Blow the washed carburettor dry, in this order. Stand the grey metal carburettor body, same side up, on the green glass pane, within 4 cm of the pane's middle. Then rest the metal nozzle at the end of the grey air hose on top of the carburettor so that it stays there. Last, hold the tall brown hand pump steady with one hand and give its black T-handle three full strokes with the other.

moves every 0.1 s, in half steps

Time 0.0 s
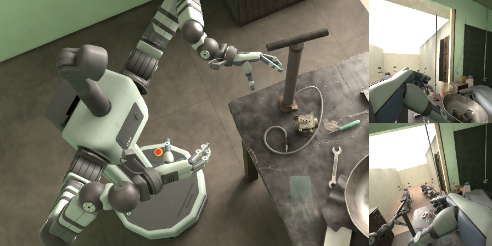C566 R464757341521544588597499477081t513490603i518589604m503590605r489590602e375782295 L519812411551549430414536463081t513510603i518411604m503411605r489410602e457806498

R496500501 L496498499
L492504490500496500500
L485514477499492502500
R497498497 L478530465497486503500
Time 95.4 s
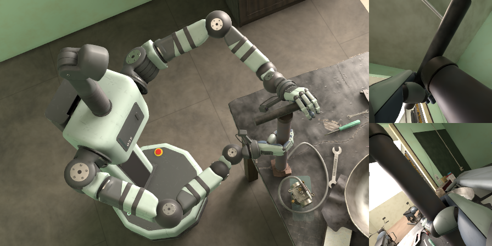C566 R536856384567504574574495433000t514529602i518544603m505536600r490541600e435845317 L548808374553509416495600507000t512447597i518464601m504471599r491460600e482816466

R497502495 L501506480i499499501m501504497
R498502499 L501506488i499502500
R498502501 L500506494i499506497
Lt501499500i499507496m500503498
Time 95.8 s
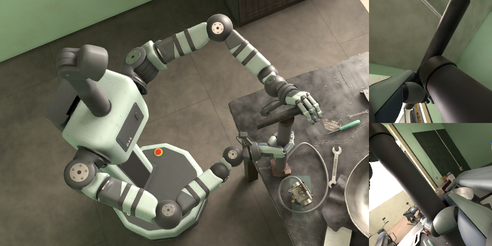C566 R536857382568503574574495433000t515529602i518544603m505536600r490541600e435846317 L548808371553509416495600507000t512447597i518462602m505471599r491460600e483816463

Li498505497
Lt500498499i498498501
R498502499 L500506492i498496502
R499502496 L500506484i499506497
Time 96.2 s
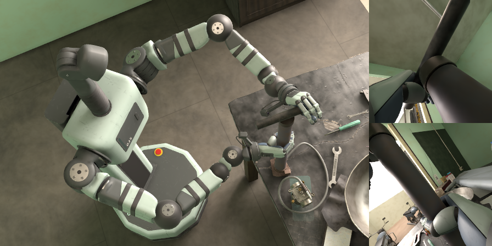C566 R536857382568503574574496433000t515529602i518544603m505536600r490541600e435846317 L548808371553509416495600507000t511447597i518461603m505471599r491460600e483816463

R498502491 L501506480t501499500i499509495
R498500491t500522491i498489497 L500506477i498508496
R500500494 L500506484t500499500i499502499m500501499
Lt500500499i501497501m500499500
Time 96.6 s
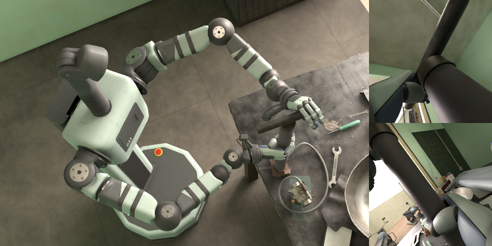C566 R536857380567503574574496433000t516529602i517546604m505536600r490540599e434845316 L549809367553509416495600507000t512447597i518463601m505471599r491460600e484816460

Lr500499500
Lt500502500i500498501m500499500
Rt500522491i500486494m499501501 Li500498501m500499500r500498500
Lt500504502i500496501m500497501r500497500
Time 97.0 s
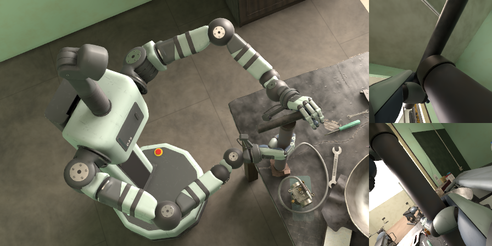C566 R536857380567503574574496433000t515529602i517547604m504536600r490540599e434845316 L549809367553509416495600507000t512446596i518461602m505470599r491459600e484816460

Lt499512504i502491500m499491502r500493501
L497506497t499526508i501483501m498481505r499489502
Lt498532510i502477502m500476506
Rt499522491i500489496 Lt498530510i499470502m498476506r499489501
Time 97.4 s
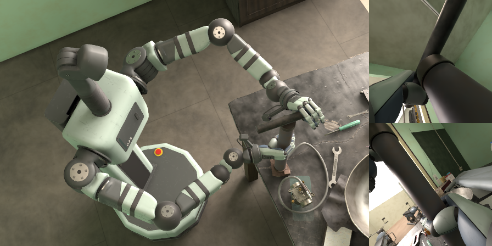C566 R536857380568503574574496433000t515529602i517545603m504536601r490540599e434845316 L549809367553509416495600508000t513449596i519455600m504463598r490449602e484817460

Lt498529510i499468503m498481506r500492500
Lt497525506i498484501r500494500
Li500503502m499493502
Lt500505500i500511501m500495501
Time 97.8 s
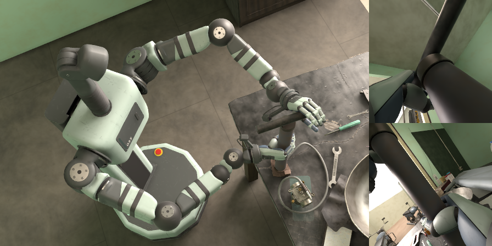C566 R536857380568503574574496432000t515529602i519545603m504537601r490540599e434845316 L549810367553509416495600508030t511479605i518429604m502444604r490441602e484817459

Lt501502500i500511501
Rt499519493i498489496 Lt501501500r500499500
Rt499509497i499495498r500499500 Lt501504499i500499500m501496500r500495500
Rt500499500i501500500r500501500 Lt501508499i500494500m501493500r500492500
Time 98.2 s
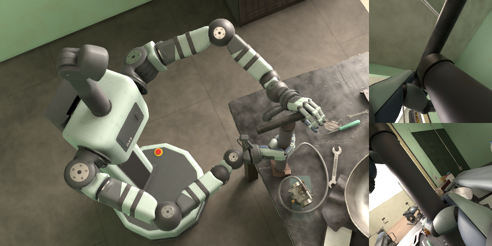C566 R536857380568503574574496432000t515529602i518545604m504537601r490540599e434845316 L549810367553509416495600508028t511481605i518440605m502440605r490441602e484817459

Ri501500500m500501500 Lt501510500i499491501m501490501r500490500
Ri501501500r500501500 Lt501511500i499490501m501489501r500489500
Rt499501500m500502500r500502500 Lt500509500i499492500m500491500r500491500
Rt499500500i500501500m500503501r500503500 Lm500495500
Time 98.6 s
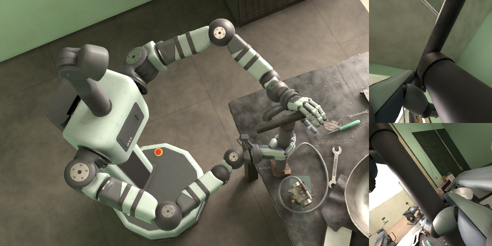C566 R536857380567504574574496433004t515526602i519547604m504537601r490541600e434845316 L549810367553509416495600507052t513493605i517428606m503428605r490428602e484817460

Rt499495500i500506500m499508501r500508501 Lt500503500
Rt498488502i499513501m499517503r500512502
R496498499t497482502i499519501m499519503r500515502
Rt498484502i499516501m499520503r499517502
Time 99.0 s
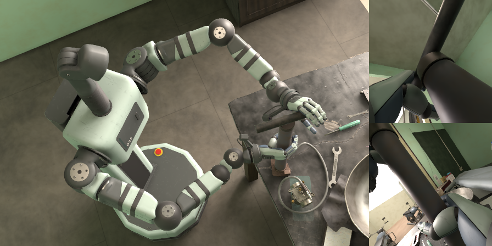C566 R536857381567504574574495433027t514516604i518559605m503552604r490553601e434845316 L549810367553509416495600507057t512496605i517426605m503426605r490425602e484817459

Rt499487501i499513501m501518502r499518501
Rt500489500i500510500m501516501r500514501
Rt500489500i500510500m501515500r500514500
Rt500490500i500509500m500512500r500513500
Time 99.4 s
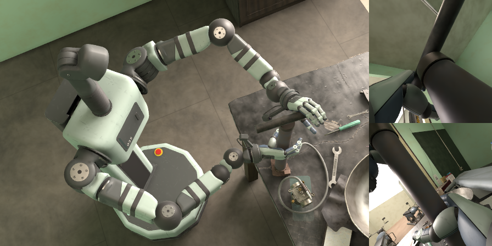C566 R536857381567503574574495433060t512501605i518574605m503573606r490572603e434845316 L549810367553509416495600507057t512496605i517426605m503426605r490425602e484817459

Rt500495500
Rt500499500r500505499 Lt500501500i500499500m500499500r500499500
R487498488t500499500i500503500m500504500r500504499 L490496508t500503500i500497500m500497500r500497500
R472498472t500499500 L482496522
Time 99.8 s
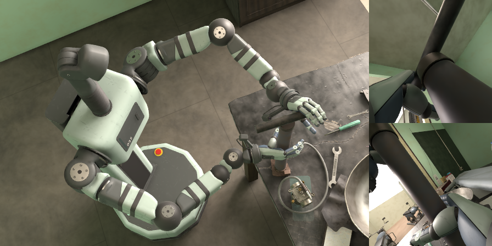C566 R536857380567504574574495433073t512495605i518581606m503581606r490582602e434845315 L549810367553509416495600508059t512497605i517425605m503425605r490424602e484816460

R458498458t500501500r500502500 L472492536
R446496448t500501500 L465490545
R443496443t500501500 L462488550
R445498444e455500444 L461484554
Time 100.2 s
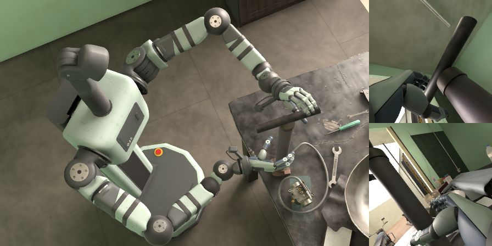C566 R526857369568504574574495433075t512496605i518583605m503583606r489584602e427843303 L543808377554509416495600508063t512499605i517423605m503423605r489422602e480814471

R453498452 L460480556
R464500463 L460478558
R479500480 L466480549
R489498493 L474484534
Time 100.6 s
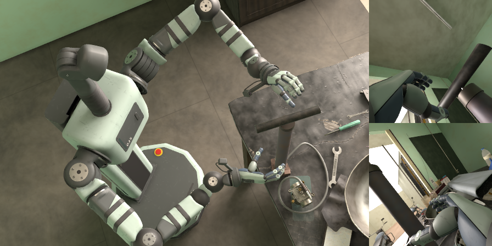C566 R518857361567503574574495433075t512496605i518583605m503583606r490584602e420843295 L535804389554509416495600508063t512499605i517423605m503423605r490422602e473813484

L485490517
hold
hold
hold
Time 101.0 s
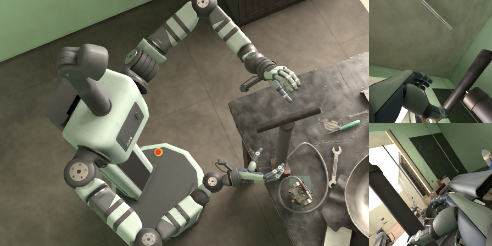C566 R518857361567504574574495433075t512496605i518583605m503583606r489584602e420843295 L534803391554509416495600508063t512499605i517423605m503423605r490422602e471813486

hold
hold
hold
hold
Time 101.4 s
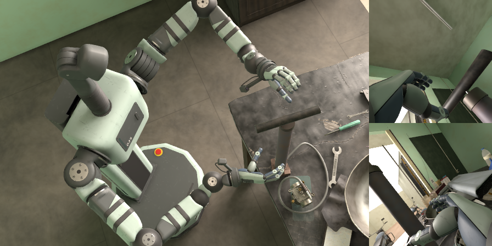C566 R518857361567503574574495433075t512496605i518583605m503583606r489584602e420843295 L534803391553509416495600508063t512499605i517423605m503423605r490422602e471813487

hold
hold
hold
hold
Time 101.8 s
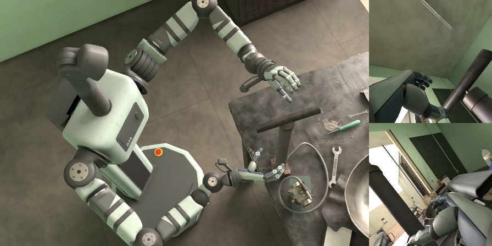C566 R518857361567503574574495433075t512496605i518583605m503583606r489584602e420843295 L534803391554509416495600508063t512499605i517423605m503423605r490422602e471813486

hold
hold
hold
hold
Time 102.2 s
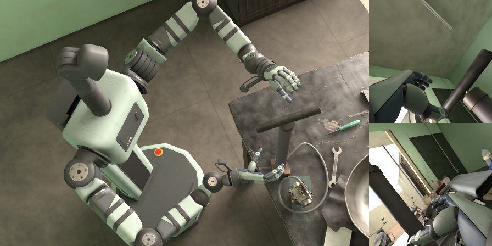C566 R518857361567503574574495433075t512496605i518583605m503583606r489584602e420843295 L534803391553509416495600508063t512499605i517423605m503423605r490422602e471813486

done
